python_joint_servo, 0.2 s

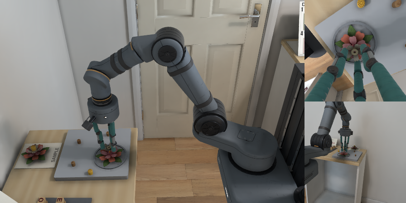R joints 31 -26 21 102 -18 66 54, 543 -111 75, 0 1 -100, 98 22 0, 33. Torso joints 688. Base. Camera 375 697 871, 1 -80 -60, -100 1 -2
arm.servo_j([0.539, -0.446, 0.374, 1.784, -0.309, 1.159, 0.938])
arm.gripper.move(0.033)
torso.move(0.688)
base.move(0.000, 0.000, 0.000)

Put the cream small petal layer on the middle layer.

arm.servo_j([0.538, -0.447, 0.378, 1.793, -0.304, 1.144, 0.946])
arm.gripper.move(0.029)
